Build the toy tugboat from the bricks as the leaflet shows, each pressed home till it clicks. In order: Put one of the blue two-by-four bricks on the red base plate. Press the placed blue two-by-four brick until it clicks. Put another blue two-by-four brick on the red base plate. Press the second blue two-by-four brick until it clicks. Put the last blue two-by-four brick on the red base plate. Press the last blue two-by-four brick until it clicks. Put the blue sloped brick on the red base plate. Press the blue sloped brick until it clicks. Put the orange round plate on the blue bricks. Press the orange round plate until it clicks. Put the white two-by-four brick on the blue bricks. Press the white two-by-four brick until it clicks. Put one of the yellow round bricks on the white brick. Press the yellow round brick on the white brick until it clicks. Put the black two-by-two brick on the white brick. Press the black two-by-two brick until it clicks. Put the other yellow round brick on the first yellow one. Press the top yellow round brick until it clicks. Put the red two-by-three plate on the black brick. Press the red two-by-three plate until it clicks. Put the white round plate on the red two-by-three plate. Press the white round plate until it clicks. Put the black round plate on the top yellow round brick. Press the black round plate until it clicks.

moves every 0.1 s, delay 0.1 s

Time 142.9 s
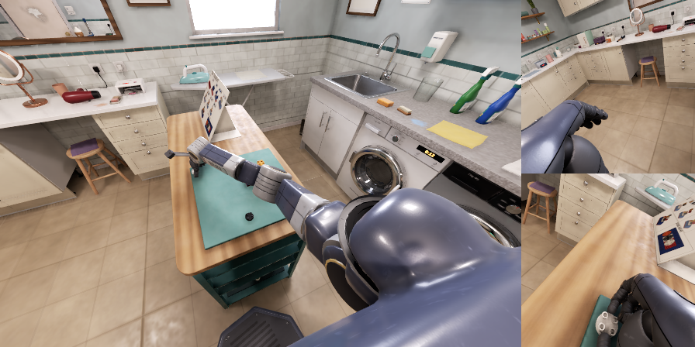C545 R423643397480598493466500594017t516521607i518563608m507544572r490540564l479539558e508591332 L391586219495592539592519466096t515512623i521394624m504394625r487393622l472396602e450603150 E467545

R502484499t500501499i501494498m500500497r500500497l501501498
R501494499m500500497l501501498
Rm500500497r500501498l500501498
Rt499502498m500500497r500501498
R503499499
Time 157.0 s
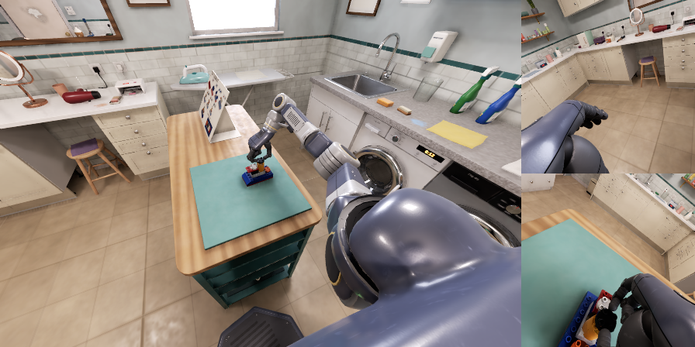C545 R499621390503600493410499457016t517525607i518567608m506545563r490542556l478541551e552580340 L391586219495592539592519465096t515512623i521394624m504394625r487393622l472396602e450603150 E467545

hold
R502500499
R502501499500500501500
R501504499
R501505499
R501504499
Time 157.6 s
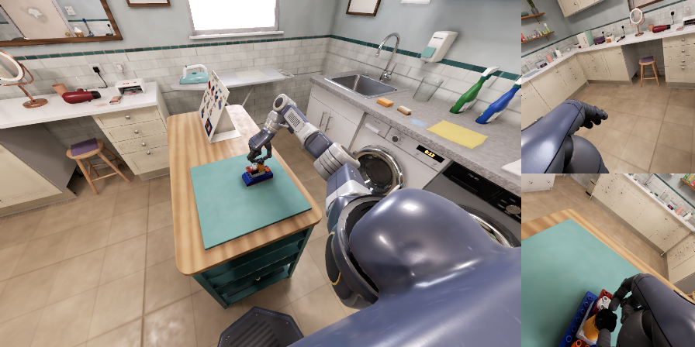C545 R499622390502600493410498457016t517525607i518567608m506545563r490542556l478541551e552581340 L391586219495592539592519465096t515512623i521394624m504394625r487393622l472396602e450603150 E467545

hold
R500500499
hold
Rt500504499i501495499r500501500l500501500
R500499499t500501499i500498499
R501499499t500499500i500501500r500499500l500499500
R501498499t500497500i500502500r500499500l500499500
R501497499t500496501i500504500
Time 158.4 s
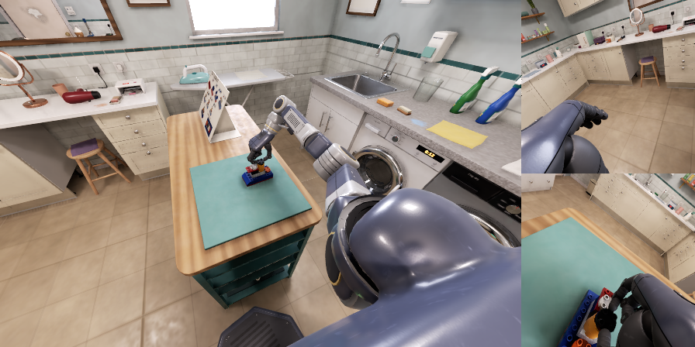C545 R500623390502600493410499457016t517525607i518567608m506545563r490542556l478541551e552581340 L391586220495592539592519466096t515512623i521394624m504394625r487393622l472396602e450603150 E467545

R501493498t499497500i499504500m500499502r500500502l501500502
R501489498i499503500m500499506r500499504l501499503
Rr500501505
R501497499m500500506r500499506l500499505
Rm500500506
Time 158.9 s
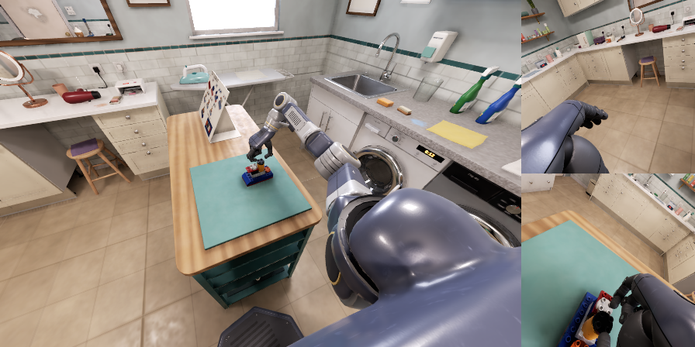C545 R500620389502600493410499457021t516521607i517571608m506544567r490541560l479540554e553580340 L391586219495592539592519466096t515512623i521394624m504394625r487393622l472396602e450603150 E467545

Rr500499503l500500504
Rt501505500i501496500m500500504r500500503l501500503
R500500499t501512500i501488500
Ri501488500m500500501
R500501499t501508500i501495500
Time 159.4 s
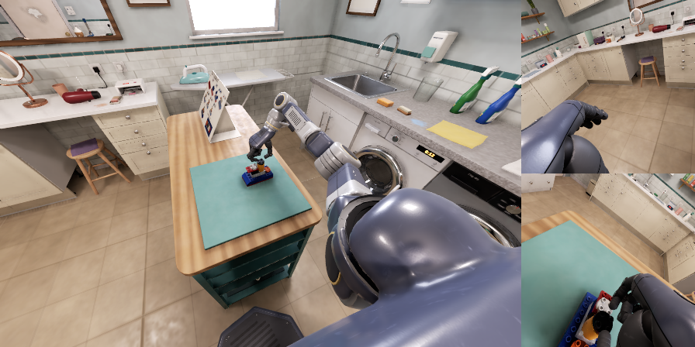C545 R500620389502600493410499457015t517526607i517567608m506544574r490540566l479539560e553580340 L391586219495592539592519465096t515512623i521394624m504394625r487393622l472396602e450603150 E467545

R500501499t500504500i500497500
R500501499t500496499i501497499
R500501499t500500497i502490496m500500497r500500498l500500498
Rt500501500i500499500m500500499r500500499l500500499
R500501499m500500501r499500500l500500501
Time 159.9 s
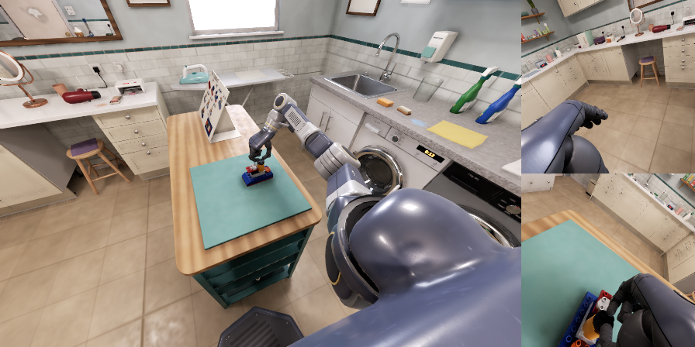C545 R500621389502600493410499457004t517532606i519557607m506544574r490540566l479539559e553580340 L391586219495592539592519465096t515512623i521394624m504394625r487393622l472396602e450603150 E467545

R500505499t500501500i499501501m500500501r500500501l500500501
R500509499t500501500i499502501m500500501
R501512499t500501500i500501501e500502501
R501514500
R501513500i499503502
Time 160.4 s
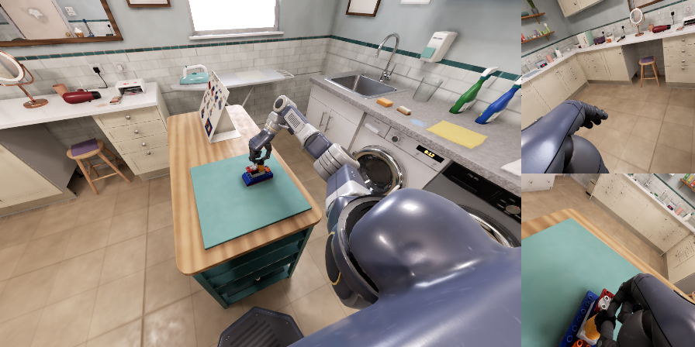C545 R499623390501600493410498457000t518535605i519557606m506544574r490540566l479539560e552581341 L391586220495592539592519466096t515512623i521394624m504394625r487393622l472396602e449603151 E467545

R501511499i500501502
R501503499t500503500i500498501m500500498r500500498l500500498
R501493499t501506498i501495499m500500497r500500497l501500497
R501483499t501507497i501494498m500500497
R501476499t499497502i499504502m500500502r500500502l500500502
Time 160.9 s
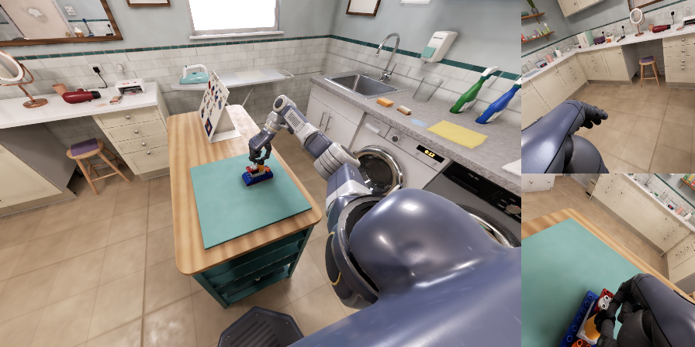C545 R500622390502600492410499457000t518538604i519555606m506544573r490540564l479539558e553580340 L391586220495592539592519466096t515512623i521394624m504394625r487393622l472396602e449603150 E467545

R501483498t499495503m500500502r500500502l500500502
R501494498m500500502r500500502
Rm500500501
hold
R501496498t500494500i499506500
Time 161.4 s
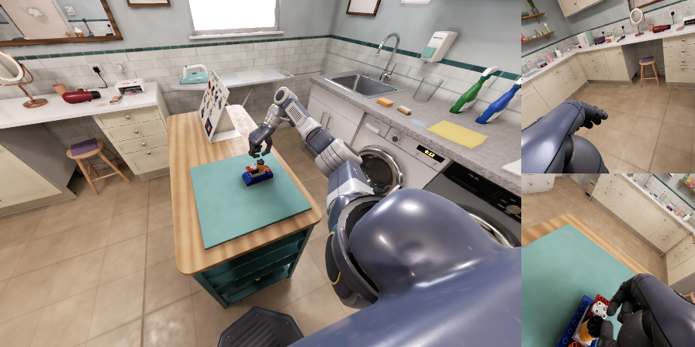C545 R500615390502600493410499457001t518535606i518559608m506543574r490540566l479539559e553578341 L391586220495592539592519466096t515512623i521394624m504394625r487393622l472396602e449603150 E467545

R502487495t499486500i498514500
R503479489t498480504i497521503
R506475480t497485506i498517505
R509475471t497489506
R513476463t498494503i500504503e533502488
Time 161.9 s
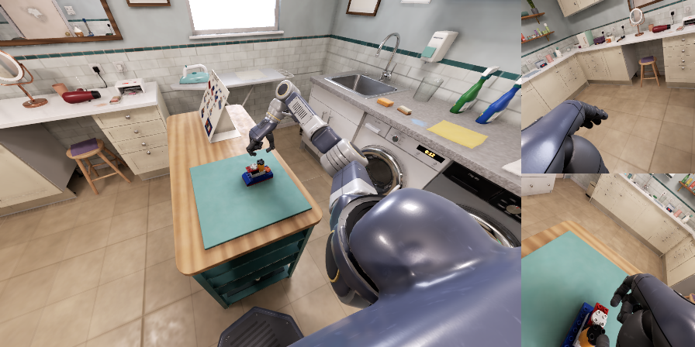C545 R501608385502600493410499457029t516517610i516578611m506543574r490540566l479539559e558578340 L391586219495592539592519465096t515512623i521394624m504394625r487393622l472396602e450603150 E467545

R514478458t499497501e541494484
R513482458e537494483
R511487465t501500500e528493486
R505494481 L500500499
hold
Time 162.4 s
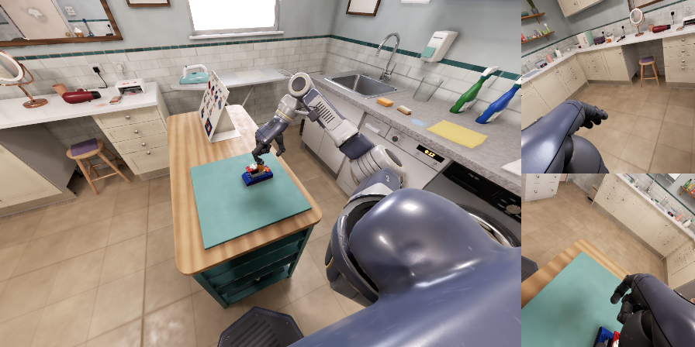C545 R508597365502600494410499457037t514512613i515583614m506543574r490540566l479539559e576576332 L391586220495592539592519466096t515512623i521394624m504394625r487393622l472396602e449603150 E467545

hold
hold
R501499499
hold
hold
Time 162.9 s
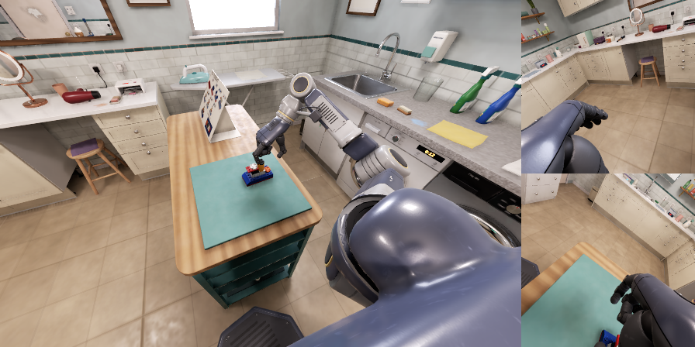C545 R508597363502600493410498457037t515511613i515583614m506543574r490540566l479539559e577576331 L391586220495592539592519465096t515512623i521394624m504394625r487393622l472396602e449603150 E467545

hold
hold
hold
hold
hold
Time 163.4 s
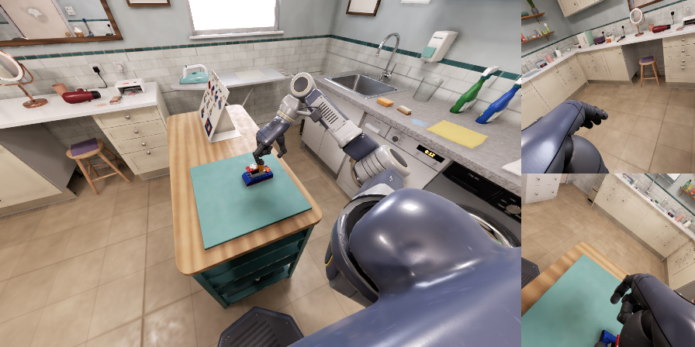C545 R508597363502600493410498457037t515511613i515583614m506543574r490540566l479539559e577576331 L391586220495592539592519466096t515512623i521394624m504394625r487393622l472396602e449603150 E467545

hold
hold
hold
hold
hold
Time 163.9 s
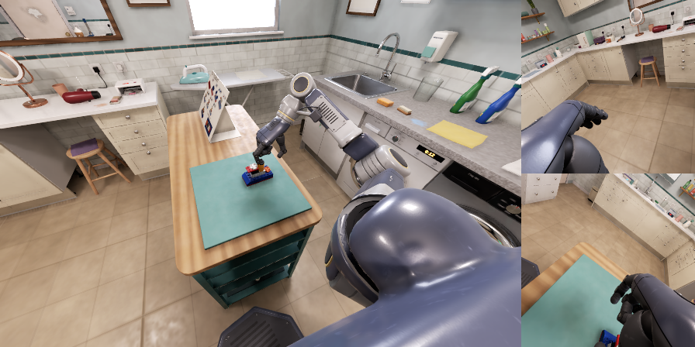C545 R508597363502600493410498457037t515511613i515583614m506543574r490540566l479539559e577576331 L391586220495592539592519466096t515512623i521394624m504394625r487393622l472396602e449603150 E467545

done
